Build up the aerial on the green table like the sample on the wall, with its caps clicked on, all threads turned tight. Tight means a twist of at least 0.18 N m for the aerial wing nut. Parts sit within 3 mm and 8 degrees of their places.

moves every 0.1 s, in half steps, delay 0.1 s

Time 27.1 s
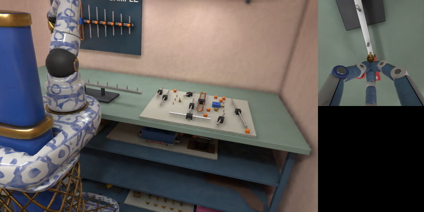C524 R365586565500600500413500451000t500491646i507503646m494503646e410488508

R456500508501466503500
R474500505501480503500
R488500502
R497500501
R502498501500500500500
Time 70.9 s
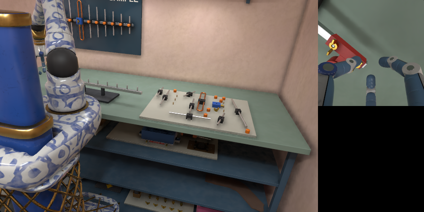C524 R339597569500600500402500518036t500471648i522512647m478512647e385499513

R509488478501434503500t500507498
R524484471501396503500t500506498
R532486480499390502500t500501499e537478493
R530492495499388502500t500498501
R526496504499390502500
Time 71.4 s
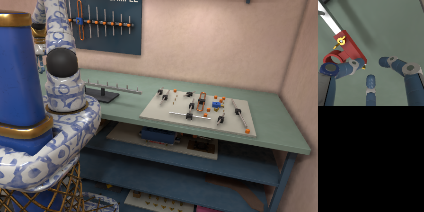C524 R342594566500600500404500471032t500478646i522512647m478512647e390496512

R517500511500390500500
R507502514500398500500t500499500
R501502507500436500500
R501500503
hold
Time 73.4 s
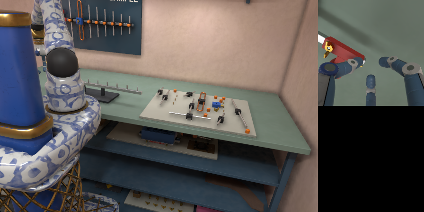C524 R339596569500600500401500515033t500476647i522512647m478512647e385498512

R529492492499388502500t500498501
R526498504499390502500
R517500511500390500500t500498500
R507504514500398500500
R501510509499430502500
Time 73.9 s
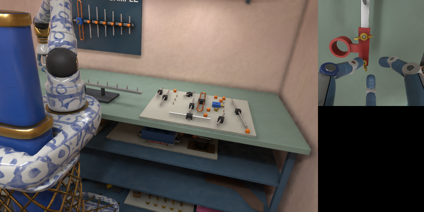C524 R346594567500600500438500421034t500476647i522512647m478512647e396496515

R499516502
R500514496500534500500
R498506488501588498500e472488478
R490500487501612498500
R481500488501614498500
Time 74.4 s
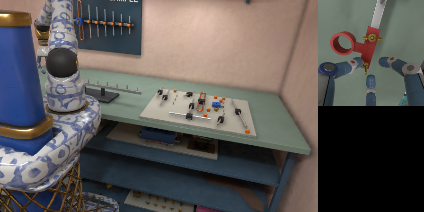C524 R346597568500600500438500422035t500474647i522512647m478512647e395497515

R473500498499614497500
R466500510499616497500t500503500
R468500526501616498500
R476500533501600498500t500505499
R493494508500520500500t500506498
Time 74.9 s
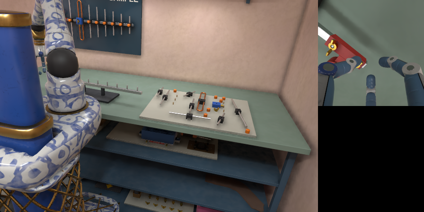C524 R339597569500600500402500520036t500471648i522512647m478512647e384499513

R509488478501434503500t500507498
R525484469501396503500t500506498
R532486478499388502500t500501499
R530492495499390502500t500498500
R526498506499390502500t500497501
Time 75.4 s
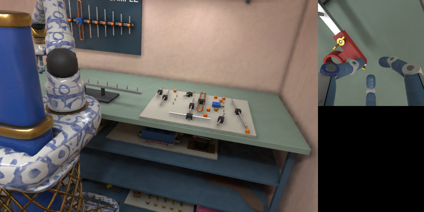C524 R342595566500600500404500473032t500478646i522512647m478512647e390496512

R517500511499388502500
R508502512499396502500
R501510507500430500500
R499518502
R498514495500536500500
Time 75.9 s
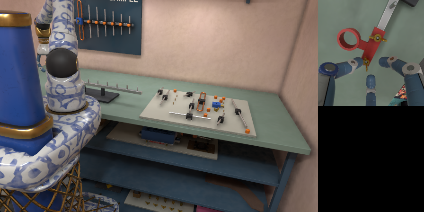C524 R346595568500600500463500407034t500475647i522512647m478512647e398498517

R497506490500588500500
R490500487501610498500
R481500488499616497500
R473500498499616497500
R468500511501616498500
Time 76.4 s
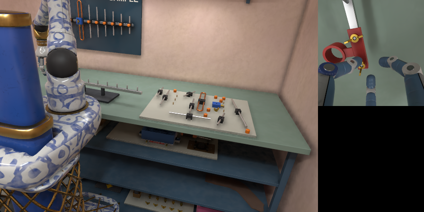C524 R344597567500600500411500455035t500473647i522512647m478512647e392497514

R468500526501616498500t500503499
R477500532501600498500t500505498
R493494508500520500500
R509486478501436503500t500507498e518476488
R524482471501398503500t500506498
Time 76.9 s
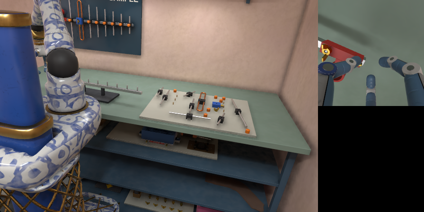C524 R338597571501600500407501537036t500471648i522512647m478512647e383500513

R530486478499388502500t500501500
R531494493499388502500t500498501
R526498506499390502500
R515500510499390502500
R506502511499398502500
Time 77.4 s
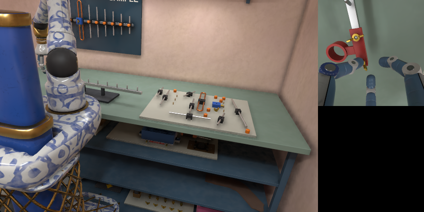C524 R345594567500600500423500436033t500476647i522512647m478512647e394496513

R503510508500430500500
R501518503
R498514495500536500500
R497506490501590498500
R490500487501610498500
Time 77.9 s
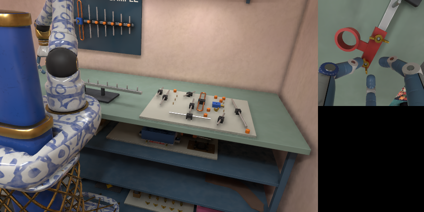C524 R346597568500600500454500411034t500475647i522512647m478512647e396498516

R481500488501616498500
R473500498499616497500
R466500510498616499500t500502499
R468500526500616500500t500503499
R479500532501600498500t500505498
